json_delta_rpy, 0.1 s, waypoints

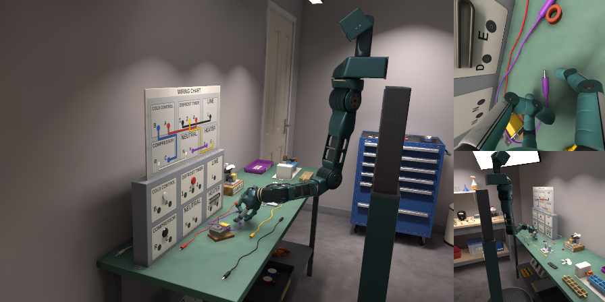R 468 219 888, 61 -4 -79, -78 19 -60, 56, tips 0 30 107, 50 29 154, -18 11 152. Base. Camera -61 1586 1504, 38 -90 -21, -92 -40 3

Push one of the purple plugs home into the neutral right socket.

{"arm": {"position": {"x": 1.2, "y": -0.7, "z": 12.9}, "rotation": {"roll": 0.4, "pitch": -0.1, "yaw": 0.0}, "grip": 0.36, "thumb": {"thumb_x": 0.0, "thumb_y": -0.4, "thumb_z": -0.7}, "index": {"index_x": -5.0, "index_y": -3.0, "index_z": 2.0}, "middle": {"middle_x": -0.3, "middle_y": 0.2, "middle_z": 0.1}}}
